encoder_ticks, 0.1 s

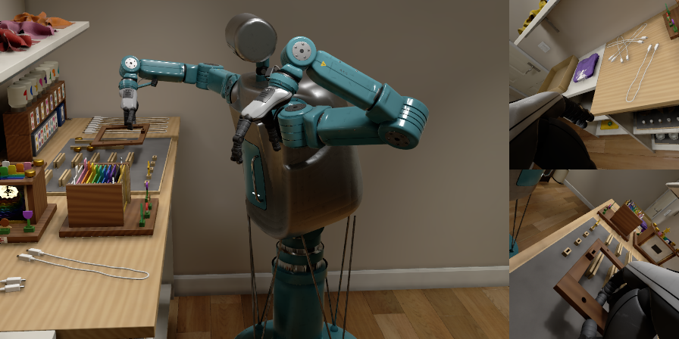R joints 32 89 -10 88 125 -87 -73, 431 -475 78, 0 0 -100, 30 95 0, 10, tips 18 31 106, 17 66 108, 6 45 62. L joints 92 123 -32 130 104 -91 39, 297 469 246, 0 0 -100, -91 -42 0, 96, tips 15 12 123, 21 -106 124, 4 -106 125. Torso joints 178. Base. Camera 737 1797 638, -30 -91 -30, -95 31 1
2415,3065,1936,3050,3469,1058,1217,10,18,31,106,17,66,108,6,45,62,3090,3446,1680,3524,3228,1014,2492,96,15,12,123,21,-106,124,4,-106,125,178,0,0,2048

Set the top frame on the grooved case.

2530,2989,1903,3143,3400,1051,1352,0,18,37,103,19,58,105,6,45,62,3091,3447,1676,3525,3227,1015,2492,96,15,12,123,21,-106,124,4,-106,125,179,0,0,2048
